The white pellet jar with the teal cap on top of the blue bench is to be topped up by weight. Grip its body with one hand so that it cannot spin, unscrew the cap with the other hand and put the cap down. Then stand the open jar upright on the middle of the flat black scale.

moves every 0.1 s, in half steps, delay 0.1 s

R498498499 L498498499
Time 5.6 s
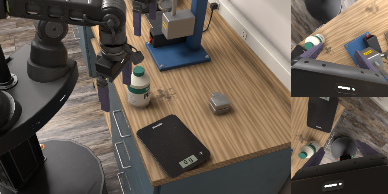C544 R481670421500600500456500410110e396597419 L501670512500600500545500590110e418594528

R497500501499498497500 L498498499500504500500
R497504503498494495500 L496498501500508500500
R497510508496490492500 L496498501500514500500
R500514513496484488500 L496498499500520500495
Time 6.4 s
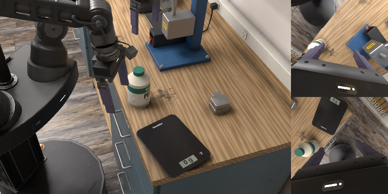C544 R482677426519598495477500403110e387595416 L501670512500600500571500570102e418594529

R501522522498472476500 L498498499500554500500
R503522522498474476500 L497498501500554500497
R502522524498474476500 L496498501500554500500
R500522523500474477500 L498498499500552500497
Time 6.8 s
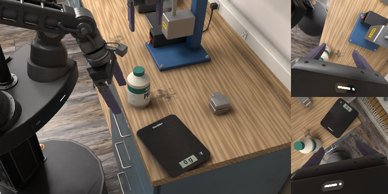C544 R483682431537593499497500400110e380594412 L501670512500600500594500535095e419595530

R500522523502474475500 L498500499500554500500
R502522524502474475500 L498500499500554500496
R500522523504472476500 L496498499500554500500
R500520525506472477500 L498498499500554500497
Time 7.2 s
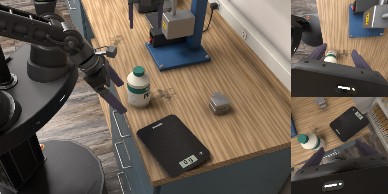C544 R484687437552585510518500402110e375594408 L501670512500600500600500494088e419595531

R499520527508474477500 L498498499500554500500
R498522529508472477500 L498498499500552500497
R499518523506478481500 L498500499499542497500
R498510512506486489500 L498500499499528497500
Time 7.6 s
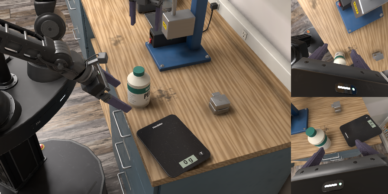C544 R484692442562575524537500407110e374595405 L501670512500600500590500457082e419595532

R497506508504490493500 L497498501500518500500
R498504506503492492500 L497498501502516501500
R497508509502492494500 L498498499500516500500
R496508511504492495500 L498498499500514500500
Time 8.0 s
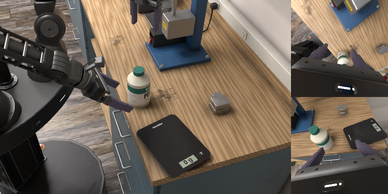C544 R484694444564571530543500410110e376596402 L501670512500600500584500445082e419595532

R499504508504492493500 L498498499500514500496
R498508506502492494500 L498500499500516500500
R497512509502490494500 L498500499500516500500
R498504512504490493500 L498498499500516500500
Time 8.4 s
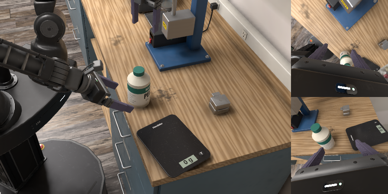C544 R484696446564568536549500413110e378599394 L501670512500600500576500436080e420595533

R502496507505492491500e509528444 L498498499500516500500
R499500508504492493500 L497498501500516500500
R497504508504492493500e512534445 L497500501500516500500
R498506512505490491500e515548431 L498500499500522500497
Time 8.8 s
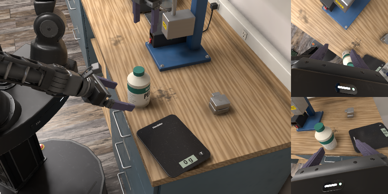C544 R484697447565564541553500415110e380603386 L501670512499600500569500427078e420595533

R498512518511482487500 L498498499500536500500
R498516525515476482500 L498498499501546498497
R497516527515474480500 L496498499501548498500
R495516528517474482500 L496498501500542500500
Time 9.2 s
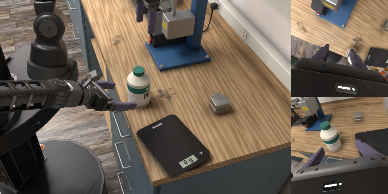C544 R484700452564551558567500426110e386627362 L501670512500600500541500409072e419595533

R493516525515476486500 L497498501500532500500
R495516521513480487500 L500498500500524500500
R495512513510486491500 L497500501500518500500
R495506509506492496500 L497500501500512500497
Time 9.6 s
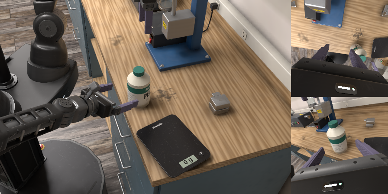C544 R483703457559539570577500436110e388643354 L501670512500600500523500403072e420595534

R496502505503496499500
hold
hold
hold
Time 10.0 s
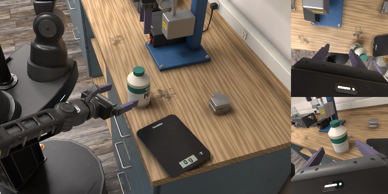C544 R483704458557537573578500438110e388648352 L501670512500600500519500402069e420596534

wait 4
R496498501 L495498502
R496496501 L495496502
Le496498492
hold
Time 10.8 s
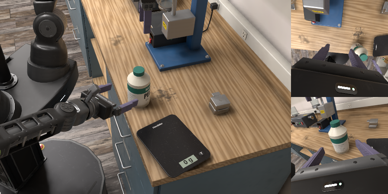C544 R483704457558537573578500438110e388647352 L501670512500600500520500402069e419596534

hold
R506504508 L497504490
R513508517 L497510478
R522514529 L495518460500502500500
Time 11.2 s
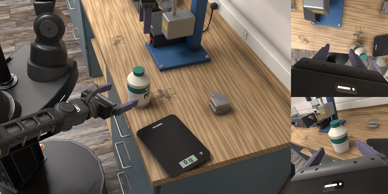C544 R483704458557537573578500438110e389648352 L501670511500600500520500402069e419595533

R531522540 L492522444500504500500
R541528554 L489528428498504499500
R547530560 L488532418498504499500
R542528557 L487534415500504500500
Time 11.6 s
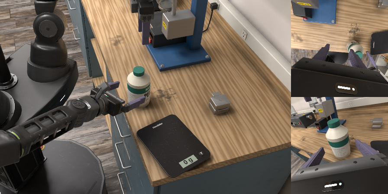C544 R491709467557537573579500438110e402654355 L499676499500600500517500402069e423596533

R533522545 L487532415500504500500
R521514531 L486530423498504499500
R512508519500502500460 L488524437498504499500
R505504510500502500460 L492516455
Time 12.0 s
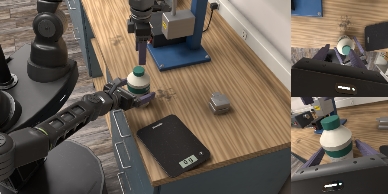C544 R499714477557537573579500438110e415660362 L497683481499600500514501401069e432597532

R501500504500500500460 L495510473
L496504488
R500498500500500500460
R498498499500500500460
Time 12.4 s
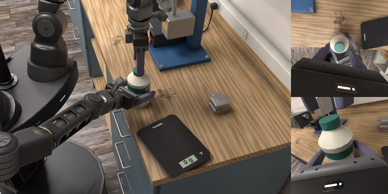C544 R500715478558537573578500438093e416661363 L496686474500600500513500401069e437598531

R497500501500500500460
R497500501500500500490
R497500501500500500490
R497500501500500500490
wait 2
L497504501
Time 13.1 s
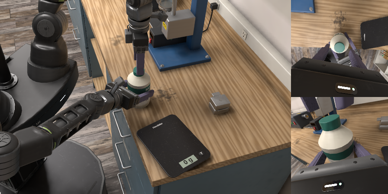C544 R500715478558537573578500438083e416661363 L496686474500600500513500401069e436598531

L499510502500500500493
L499522502
L498528499500500500491
L498524499
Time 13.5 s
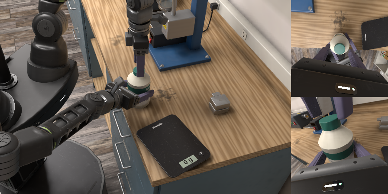C544 R500715478558537573578500438083e416661363 L496690474500600500513500401061e437598531

L497516501500500500460
L497508501500500500460
L498502499500500500460
L498500499500500500460
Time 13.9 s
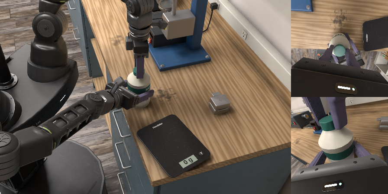C544 R500715478558537573578500438083e416661363 L496693474499600500513500401039e439599530

L498500499501500498490
L498500499501500498490
L498500499500500500490
hold
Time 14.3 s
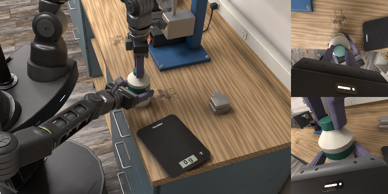C544 R500715478558537573578500438083e416661363 L496693474500600500514500401039e439599530

hold
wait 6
Le492496491
hold
hold
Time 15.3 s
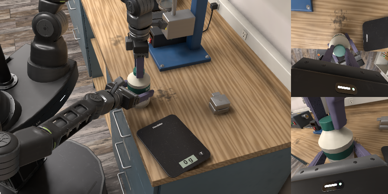C544 R500715478558537573578500438083e416661363 L496693474500600500514500401039e439599530

Le496496494
hold
hold
R497500501 Le494496494
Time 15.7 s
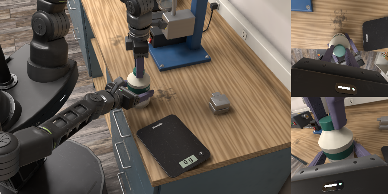C544 R500715478558537573578500438083e416661363 L496693474500600500514501401039e438598528

Le492496491
hold
hold
Le494496492
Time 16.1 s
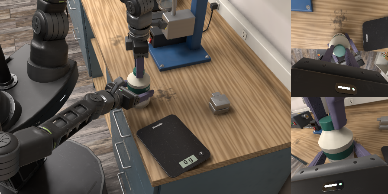C544 R500715478558537573578500438083e416661363 L496693474500600500514500401039e437597527

hold
Le493496489
hold
Le493496489
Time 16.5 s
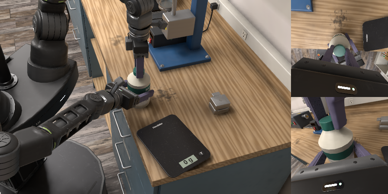C544 R500715478558537573578500438083e416661363 L496693474500600500514500401039e436597526

L497498501500488500500
L498498499500470500500
L498498499500442500500
L498498499500416500500
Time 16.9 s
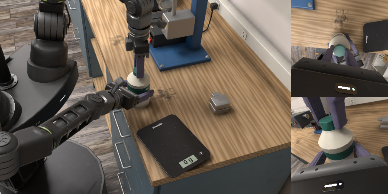C544 R500715478557537573579501439083e416661363 L496693474499600500523500403039e435596525

L498498499500402500500
L498498499500398500500
L498498499500398500500e496496492
L498498499500400500500
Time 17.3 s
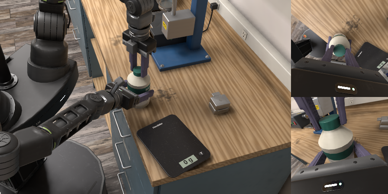C544 R500715478557537573578501438083e416661363 L496693474500600500580500440039e435596525

L498498499500400500500
L498498499500400500500
L498498499500400500500
L498498499500400500500
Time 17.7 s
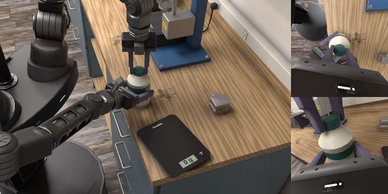C544 R500715478557537573578501438083e416661363 L496693474500600500599500513039e434596524

L498498499500400500500
L498498499500400500500e495498490
L498498499500400500500
L498498499500400500500
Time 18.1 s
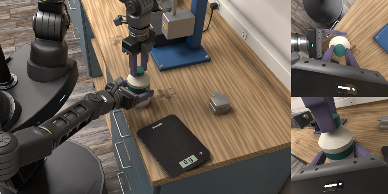C544 R500715478557537573578501438083e416661363 L496693474500600500563500578039e434596523

L497498501500400500500
L497498501498400499500
L498498499498400499500e493498489
L498498499500400500500
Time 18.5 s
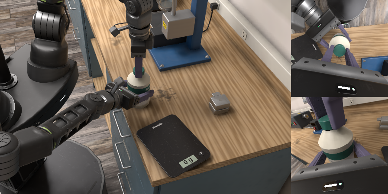C544 R500715478557538573578500438083e416661363 L496693474500600500491500600039e433596523

L498498499500400500500
L498498499498400499500
L498498499498400499500
L498496499500400500500
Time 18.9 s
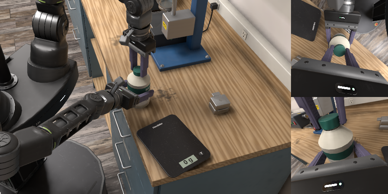C544 R500715478558537573578500438083e416661363 L496692474500600500419500558039e431595519

L498496499500400500500e486494474
L498494499500400500500
L498494499501400498500
L498492499501400498500
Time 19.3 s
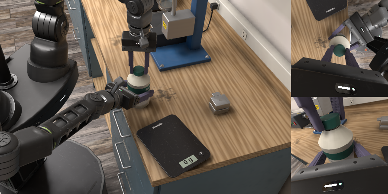C544 R500715478557537573578501438083e416661363 L496692474499600500400499495039e429594514

L497494501500410500500
L497496501500424500500e476502447
L497498501500450500500e480504453
L497498501500480500500
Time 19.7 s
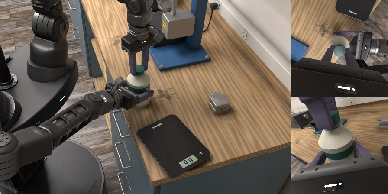C544 R500715478558537573578500438083e416661363 L496691474500600500429500429039e422594502

L499498502500496500500
hold
hold
L497492501e494500492
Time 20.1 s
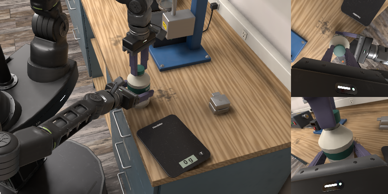C544 R500715478558537573578500438083e416661363 L496691474500600500433500426039e422594502

L497480501e487502483
L497472501e484502484
L497472501
L497478501
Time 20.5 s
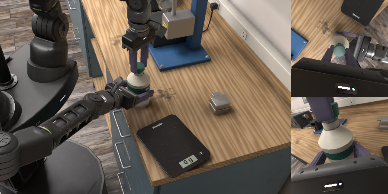C544 R500715478558537573578500438083e416661363 L496688474500600500432500426039e419594499

hold
hold
hold
L496500505500504500500
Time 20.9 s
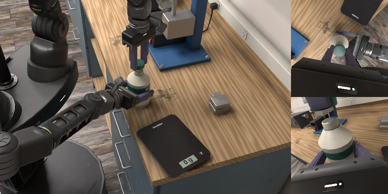C544 R500715478558537573578500438083e416661363 L496685474500600500432500426039e419594499

L495500509500508500500
L494502517500516500500
R501498498 L491502526500522500500
R503494491 L489502532500528500500
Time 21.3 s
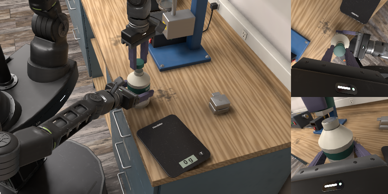C544 R500715478558537573578500438083e416661363 L496685476500600500428500431039e419594501

R512486479 L486504535500532500500
R522474461 L486510535500534500500
R530466443499498497500 L486520535500532500500e499498534
R540464425 L488550530500526500500e513498530
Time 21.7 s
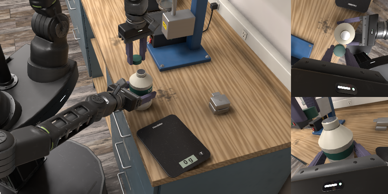C544 R503712472557538573578500438083e413655361 L493687484500600500412500453039e417593511

R546466414500498500500 L492578523500520500500e531500526
R549472411 L495592515501514498500e545504522
R549478411500498500500e492476504 L497596509501508498500
R548486411e501488504 L496594507501506498500
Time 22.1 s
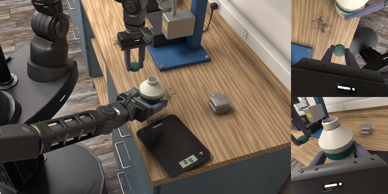C544 R512706455556538574579500439083e409648361 L492702488499600500406499465039e423593515

R547492412501498498500e507500504 L498588506499504497500
R542502419 L497576503499504497500
R539510429 L497562503
R528510450 L497544501
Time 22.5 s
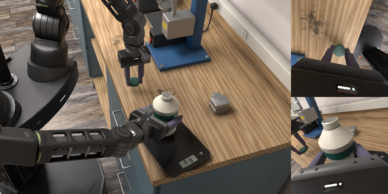C544 R524705434555537575581500441083e411649362 L491724489500600501405500469039e436596507

R516510472 L497528501498500499526
R506506487 L497514501
R499500497
hold
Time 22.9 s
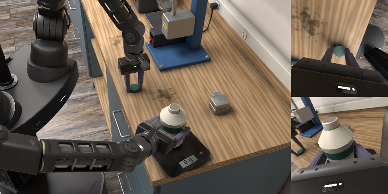C544 R527708428555537575580500441083e412651362 L491729489500600500405500469039e438597505

hold
hold
hold
hold
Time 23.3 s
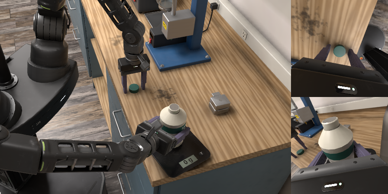C544 R527708428555537574580500440083e412651362 L491729489500600500405500469065e438597505

L497496501
L497488501
L497476501
L495456502
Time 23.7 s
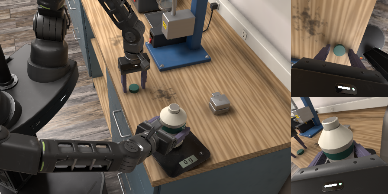C544 R527708428555537574580500440083e412651362 L491728489500600500405500469065e438597506

L488438504
L478442507
L471456509502500501500e460494537
L469462510e450492498
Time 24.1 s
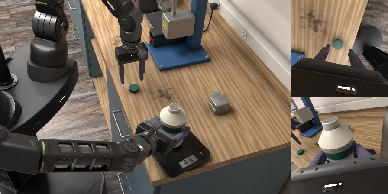C544 R527708428555537575580500440083e412651362 L488716490500600499405500469065e430594517

L469460510e438490472
L464454511e423494459
L458448513e414500456
L463456510e428504463
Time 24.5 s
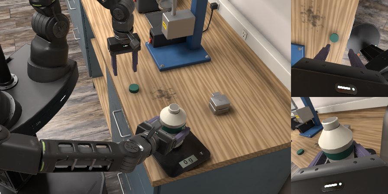C544 R527708428555537575580500440083e412651362 L480706493500600500405501469065e410593510

L474472508e457504472
L486486504499500502500e482502485
L495494502
hold
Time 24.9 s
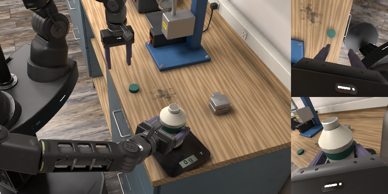C544 R527708428555537574580500440083e412651362 L477702493500600500405500469065e403593507

hold
R497502501
R498508499
R500510500
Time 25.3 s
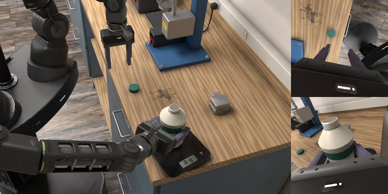C544 R527709428555537574580500440083e413652362 L477702494500600500405500469065e403593507

R499510502500500500526
R497506501
hold
hold
